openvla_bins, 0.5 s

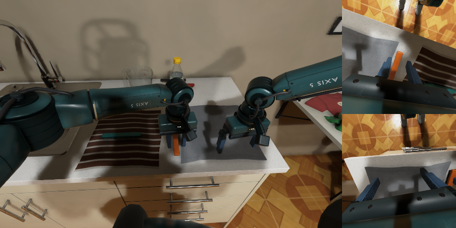R 213 104 527, 0 74 67, -98 14 -15, 110. L 19 100 554, 0 74 67, -99 9 -10, 39. Base. Head -12 42. Camera 1414, 0 -74 -67

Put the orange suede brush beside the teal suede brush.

128 128 128 128 128 128 255 136 132 126 128 141 140 91 128 128 128 128 128
